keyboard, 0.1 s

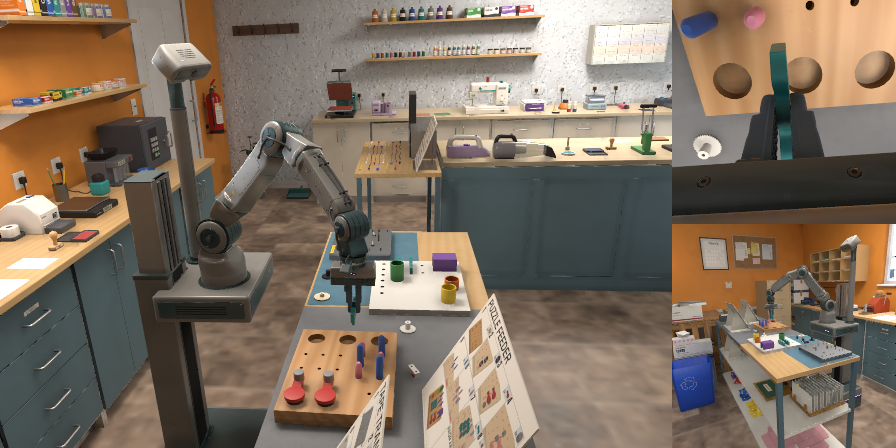R 19 671 1224, -1 100 0, -99 -1 13, 9. Base. Camera 814, -1 34 94, 100 4 0

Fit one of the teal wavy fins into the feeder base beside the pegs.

> a10 f4 s20 x3
